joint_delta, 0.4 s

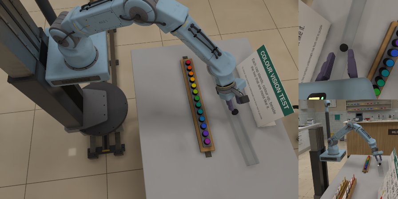R joints 27 52 0 78 -58 29 -113, 671 -382 79, 32 -53 -78, -85 -52 0, 35. Torso joints 523. Base. Camera 320 -659 837, 4 42 -91, 99 -13 -2

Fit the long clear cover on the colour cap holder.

R499503497499499496504500 B500500500
